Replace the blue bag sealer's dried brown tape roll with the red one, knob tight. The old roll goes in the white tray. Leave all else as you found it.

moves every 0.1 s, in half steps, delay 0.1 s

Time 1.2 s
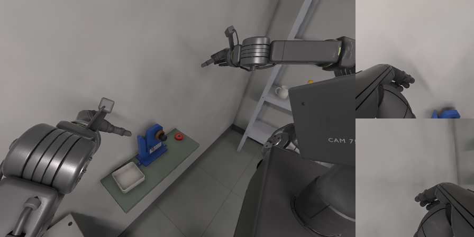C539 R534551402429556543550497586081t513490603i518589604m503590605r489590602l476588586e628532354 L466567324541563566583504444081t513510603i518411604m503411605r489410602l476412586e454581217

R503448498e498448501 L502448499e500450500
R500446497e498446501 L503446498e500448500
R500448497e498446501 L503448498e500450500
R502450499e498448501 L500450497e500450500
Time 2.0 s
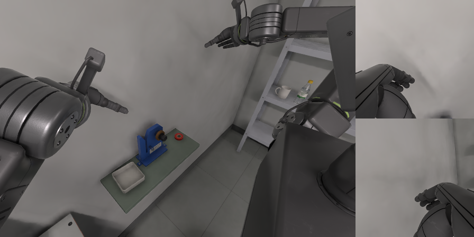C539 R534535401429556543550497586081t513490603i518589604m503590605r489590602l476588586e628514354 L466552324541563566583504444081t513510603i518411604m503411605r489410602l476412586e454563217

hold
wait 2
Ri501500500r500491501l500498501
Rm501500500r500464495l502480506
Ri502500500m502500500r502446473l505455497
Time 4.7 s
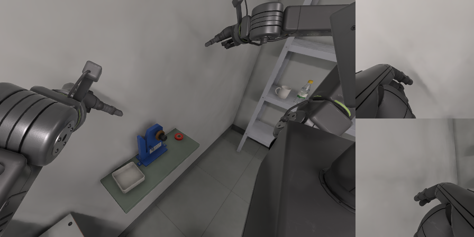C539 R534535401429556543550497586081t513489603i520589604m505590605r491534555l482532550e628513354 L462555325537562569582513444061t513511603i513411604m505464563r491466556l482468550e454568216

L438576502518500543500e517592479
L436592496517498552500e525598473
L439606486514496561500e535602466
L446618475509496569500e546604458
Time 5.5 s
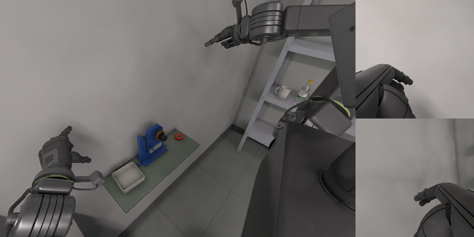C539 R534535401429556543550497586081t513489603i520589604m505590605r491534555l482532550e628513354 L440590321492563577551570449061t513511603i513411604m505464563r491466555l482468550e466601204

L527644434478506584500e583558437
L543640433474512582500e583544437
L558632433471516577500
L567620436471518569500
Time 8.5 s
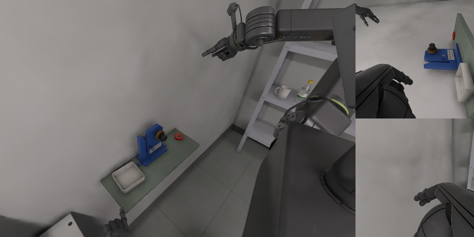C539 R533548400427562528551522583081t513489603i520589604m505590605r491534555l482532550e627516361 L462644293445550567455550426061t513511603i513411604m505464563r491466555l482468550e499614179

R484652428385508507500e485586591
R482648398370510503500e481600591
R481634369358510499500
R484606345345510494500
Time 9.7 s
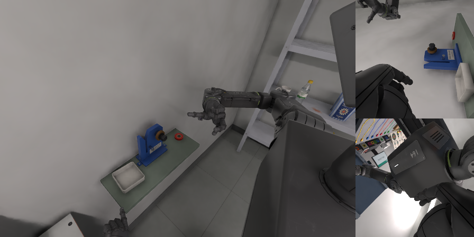C539 R525575341428470438568485428081t513489603i520589604m505590605r491534555l482532550e613590390 L462644293445550567455550426061t513511603i513411604m505464563r491466555l482468550e499614179

R465508603305464473500e464676386
R457558613308462481500e465658366
R451610605314460486500e466636353
R449652580322462493500e466614343
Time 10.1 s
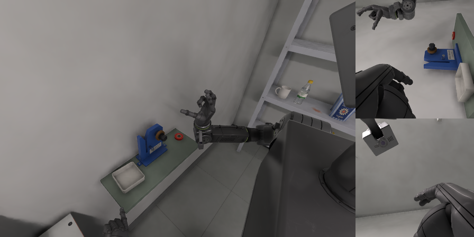C539 R519572359427433485566426507081t513489603i520589604m505590605r491534555l482532550e607622372 L462644293445550567455550426061t513511603i513411604m505464563r491466555l482468550e499614179

R446682545330464497500e468592339
R445694505339468503500e468570339
R446694465350472505500e468550346
R447680432363476506500e469532355
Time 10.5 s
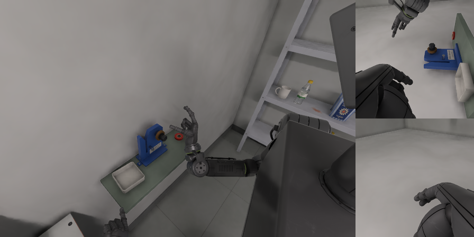C539 R509602371422447535553475581081t513489603i520589604m505590605r491534555l482532550e602639345 L462644293445550567455550426061t513511603i513411604m505464563r491466555l482468550e499614179

R450658408378478507500e471518369
R457628396392482510500e475508384
R461602395408486508500e478500403
R470576404424488507500e481496421
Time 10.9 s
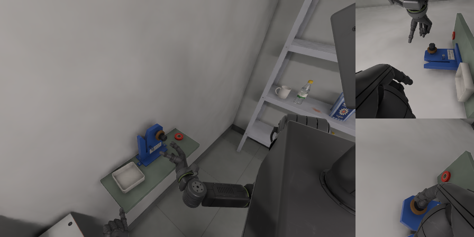C539 R499632357418479553540544580081t513489603i520589604m505590605r491534555l482532550e597644321 L462644293445550567455550426061t513511603i513411604m505464563r491466555l482468550e499614179

R475554420442492504500e485494440
R483534441458494503500
R491518467477496502500
R498506487488498501500
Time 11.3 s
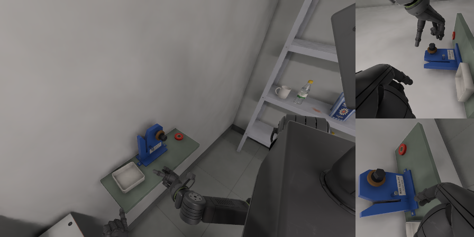C539 R494644342415498553535574558081t513489603i520589604m505590605r491534555l482532550e593643309 L462644293445550567455550426061t513511603i513411604m505464563r491466555l482468550e499614179

hold
R503500500
hold
hold
hold
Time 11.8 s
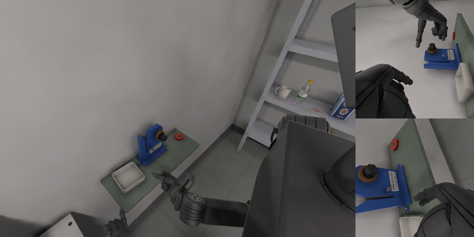C539 R493646340415500553534577554081t513489603i520589604m505590605r491534555l482532550e593642307 L462644293445550567455550426061t513511603i513411604m505464563r491466555l482468550e499614179

hold
R504498502
hold
R504498502
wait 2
B501498498
B505489486
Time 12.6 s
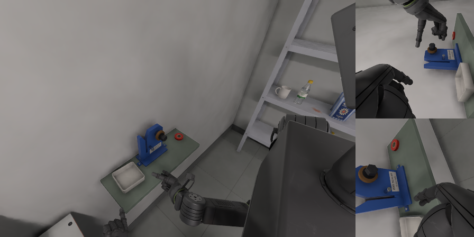C539 R493645340415500553534577555081t513489603i520589604m505590605r491534555l482532550e593642308 L462644293445550567455550426061t513511603i513411604m505464563r491466555l482468550e499614179

R504500502 B511475469
B516463456
B518458451
L501500509 B516462456
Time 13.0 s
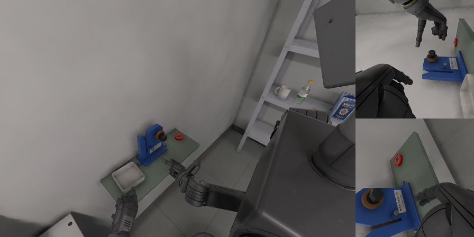C539 R503645360421500561539577551081t513489603i520589604m505590605r491534555l482532550e598642316 L467644317452550572448550431061t513511603i513411604m505464563r491466555l482468550e493614196

B511474469
R500494486
hold
hold
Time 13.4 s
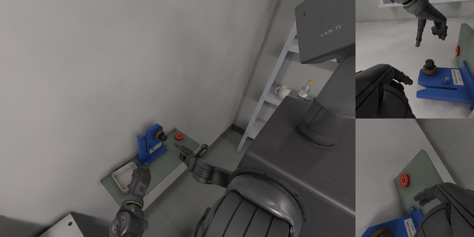C539 R513645377425500567543577547081t513489603i520589604m505590605r491534555l482532550e605642326 L473644336458550575443550435061t513511603i513411604m505464563r491466555l482468550e489614216

hold
hold
hold
hold
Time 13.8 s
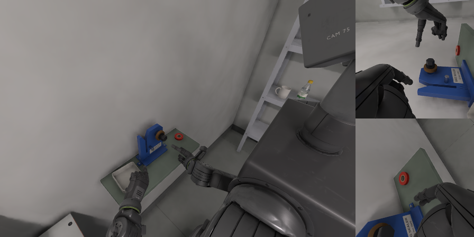C539 R512645375425500567543577548081t513489603i520589604m505590605r491534555l482532550e604642325 L472644334458550576443550435061t513511603i513411604m505464563r491466555l482468550e489614215

hold
hold
hold
hold
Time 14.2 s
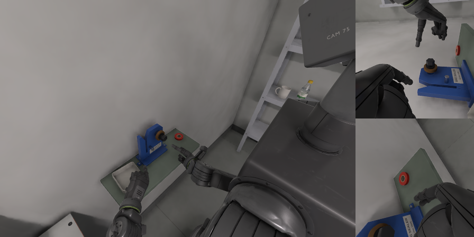C539 R511645375425500567543577548081t513489603i520589604m505590605r491534555l482532550e604642325 L472644334458550576443550435061t513511603i513411604m505464563r491466555l482468550e489614216

Ri500498501
R500500503t500503501i500497501m500499500e497502510
R496500505498500501500t500509503i500493502m500495501r500500499l501501498e494504519
R489500512496500505500t500504501i500495500m500495500r500499500l501500500e490506527
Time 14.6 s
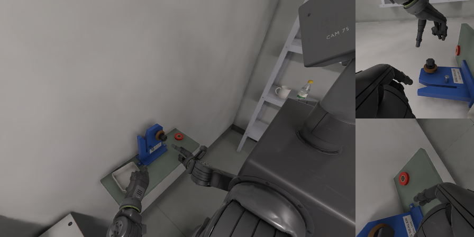C539 R511645375425500567543577548081t513491604i520587605m505589605r491534555l482532550e604643326 L472644334458550576443550435061t513511603i513411604m505464563r491466555l482468550e489614216

R484498519495500506500t500506501i500493500m500493500r500500501e485506530
R479500522493500507500t500505499i500492499m500490499r500500501l500500501e480506527
R477500523492500506500t500506500i500495500m500489500
R476500524492498506500t500510500i500495500m500490500
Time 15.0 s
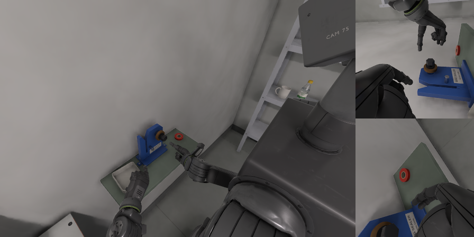C539 R508646378425500567540580545067t513499605i520577605m505579605r492534556l482533550e601644331 L472644334458550576443550435061t513511603i513411604m505464563r491466555l482468550e489614216

R476498524493498507500t500506500i500495500m500495500e475504527
R475498527493500507500t500504500m500495500e475502530
R475498527493500507500t500503500i500495500m500496500e474502526
R475500527492500506500t500503500i500496500e474500518
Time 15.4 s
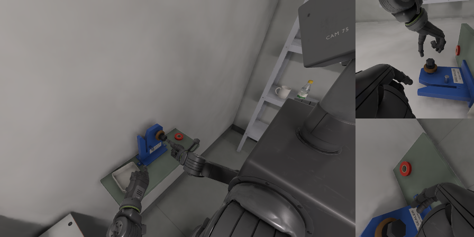C539 R503645383425500566537583542053t513506605i520572605m505571605r492534556l482533550e597644335 L472644334458550576443550435061t513511603i513411604m505464563r491466555l482468550e489614216

R476498524492500506500t500503500i500496500m500497500
R476498522t500503500e476500522
R479498519t500506500i500496500m500496500e480500527
R485500518t500511500i500491500m500491500
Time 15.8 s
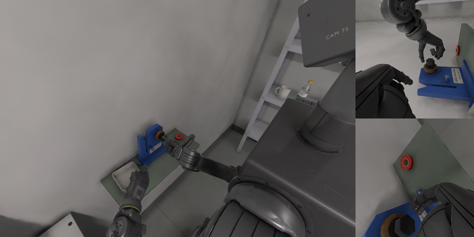C539 R498645387425500566534586538046t513509605i520568605m505568605r492534556l482533550e592644338 L472644334458550576443550435061t513511603i513411604m505464563r491466555l482468550e489614216

R491500511t500511500i500488500m500488500
R497498507t500511500i500488500m500488500
Rt500510500i500495500m500495500
Rt500502499
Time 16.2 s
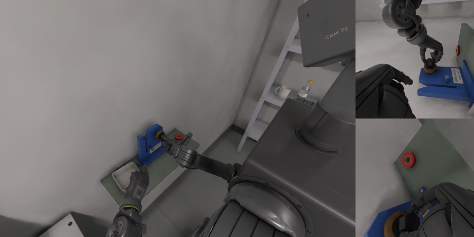C539 R496646389425501566534586538025t513519605i520557606m505557606r492534556l482533550e590644341 L472644334458550576443550435061t513511603i513411604m505464563r491466555l482468550e489614216

Rt501513496i499493498m500494497r500500498l500500498
Rt502524491i498487495m500488494
R503498500503500500500t503529488i498485494m499485493r500500497l501500498
R503498500511500492500t503528489m499486494l501500498
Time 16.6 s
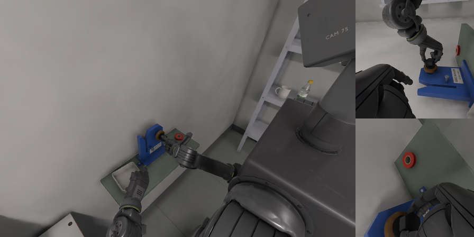C539 R496646389425500566534586538023t513521604i519556605m506556605r492534554l482533549e589644341 L472644334458550576443550435061t513511603i513411604m505464563r491466555l482468550e489614216

R503500500523500481500t503529489i499484495m499485494r500500498
R503500500530500474500r500500498l501500498
R503498500533500470500r500500498l500500498
R503498500538500466500
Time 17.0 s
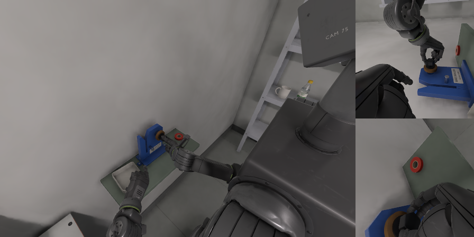C539 R496646389425500566543575549021t515521604i521555605m504555605r492534552l483533547e589644342 L472644334458550576443550435061t513511603i513411604m505464563r491466555l482468550e489614216

R503500500546500458500t499526490i497488496m500489495r500500498l500500498e490498502
R503500500563500444500t497527490i497487496m501488495r500500498e488498501
R503500500579500428500t496528489m501488495l500501498e489498498
R504500499592500419500t493527489r500501498e493500500
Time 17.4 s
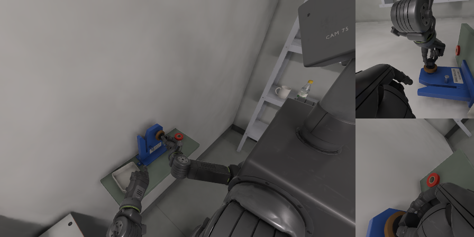C539 R496645389425500566560541568019t521523604i520554605m504554604r492534550l482533545e587644343 L472644334458550576443550435061t513511603i513411604m505464563r491466555l482468550e489614216

R504498499596500413500t489527489e500500500
R504498499597500415500e508500497
R504500499596500413500t487526489r500501499l500501499e515502497
R503504500596500413500e524504513
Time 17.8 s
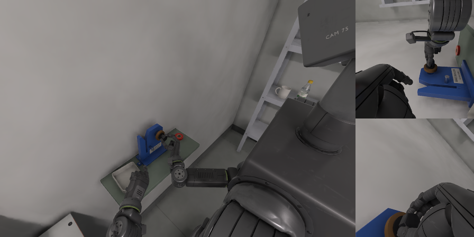C539 R496645389425500566562465570019t517522604i520553605m505555605r492534548l482534544e587644343 L472644334458550576443550435061t513511603i513411604m505464563r491466555l482468550e489614216

R504504502596500413500
R505506504596500413500i498489496m499485494r499501499
R506504505596500413500
R509504506596500413500
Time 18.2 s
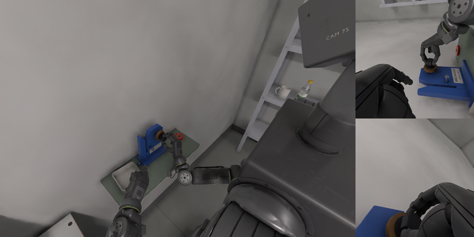C539 R495645388425500566526408530020t513523604i521553605m505557605r491535547l482535543e592644348 L472644334458550576443550435061t513511603i513411604m505464563r491466555l482468550e489614216

R509502506596500413500
R509502506597500415500e574478575
R509500506597500415500e573472573
R509498506597500415500
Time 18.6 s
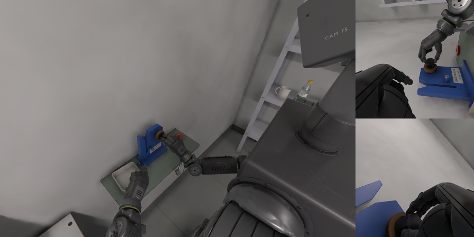C539 R495646388425500567475407472020t513523604i521553605m505557605r491536547l482535543e604642360 L472644334458550576443550435061t513511603i513411604m505464563r491466555l482468550e489614216

R509496506596500413500t498526490m500483493
R508496504596500413500
R508494504596498413500
R507494503597498415500
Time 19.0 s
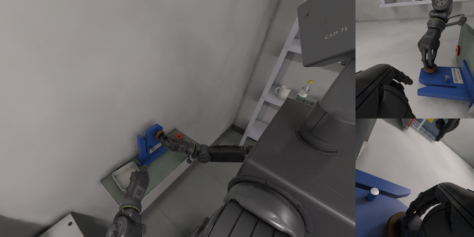C539 R496646388426500567438463431020t512522604i521553605m506557605r491536547l482535543e615638368 L472644334458550576443550435061t513511603i513411604m505464563r491466555l482468550e489614216

R507494503597500415500
R506494501597500415500
R504494502596502413500e463508506
R503494500594502415500t500527489
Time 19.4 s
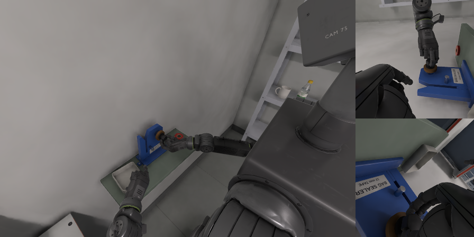C539 R496646389425499566440541432020t512522604i521552605m506557605r491536547l482535543e617637369 L473644334458550576443550435061t513511603i513411604m505464563r491466555l482468550e489614216

R502494499594502415500e430510508
R502494499594500415500e420510505
R500496497594500415500
R500496497596500413500t502527489e415514476
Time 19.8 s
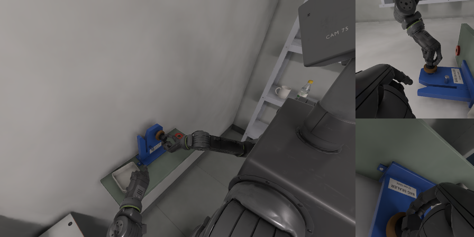C539 R497646389425500566483597482020t511522604i521552604m506557605r491536547l482535543e603638371 L473644334458550576443550435061t513511603i513411604m505464563r491466555l482468550e489614216

R499498496594502417500e425530411
R499498496579502428500e441532378
R501500494559502444500e460524391
R499502496535500466500
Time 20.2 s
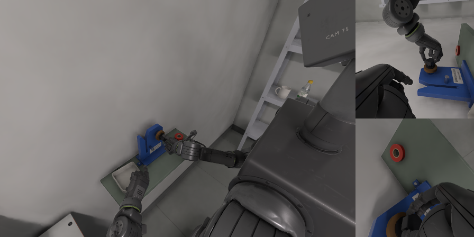C539 R497645389425499566524593527020t511522604i521552604m506557605r491536547l482535543e593642360 L473644334458550576443550435061t513511603i513411604m505464563r491466555l482468550e489614216

Rt503528489e490504468
hold
R499504496500500500500
hold
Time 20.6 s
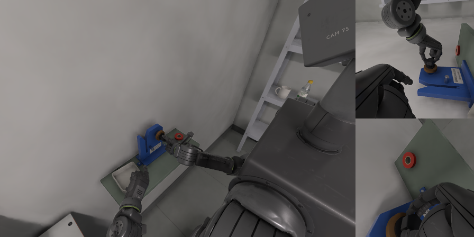C539 R497645389425500566533587537020t512522604i521552604m506556605r491536547l482535543e591643352 L472644334458550576443550435061t513511603i513411604m505464563r491466555l482468550e489614216

hold
R503500500500500500500
hold
hold
R502500499
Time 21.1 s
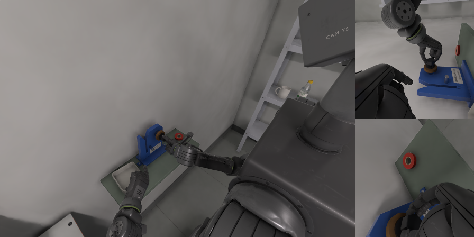C539 R497645389426500567534586538020t512522604i521552604m506556605r491536547l482535543e590643352 L472644334458550576443550435061t513511603i513411604m505464563r491466555l482468550e489614216

Rt502524491i498492497m499486494
R500502497498500504500t501511498i499497499m499494498
R500502497495498506500t500499500i500501500m500501500
R500502497491498509500t500499500i500501500
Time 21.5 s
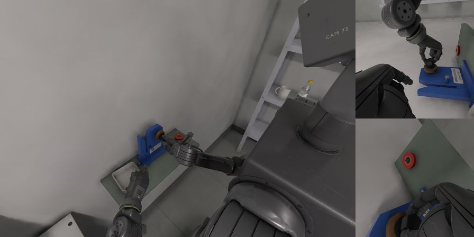C539 R497645389426500567533587537021t513521604i521552605m506556605r491536547l482535543e591643352 L472644334458550576443550435061t513511603i513411604m505464563r491466555l482468550e489614216

R500502497490498510500t500499500i500502500m500502500
R500502497491500509500t500499500i500502500m500502500
R502500499491500509500t500497500i500505500m500504500
R502500499480500517500t499491499i500512500m500509500r500498502l500500501
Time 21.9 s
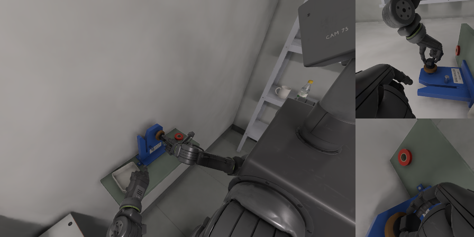C539 R496645389425500566528590533026t513518605i521555605m506559605r491536547l482535543e592644351 L472644334458550576443550435061t513511603i513411604m505464563r491466555l482468550e489614216

R503500500465500530500t499488500i499518500m500512500r500498505l500498505
R503498500443500552500t500491500i498513500m499509500l500499503e533500509
R503498500423500571500t500496500i499506500l501499505e552494539
R503500500410500580500i499500500r500501503
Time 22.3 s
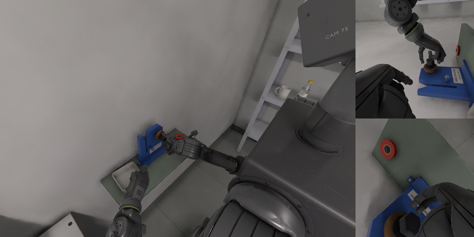C539 R496646389425500566507599509051t512508605i520572605m505570606r491534551l481534546e594644351 L472644334458550576443550435061t513511603i513411604m505464563r491466555l482468550e489614216

R503500500403500585500r500501503l501499503
R503498500403500588500
R504496499401498589500
R504496499404498589500r500500501l500500501e568486523
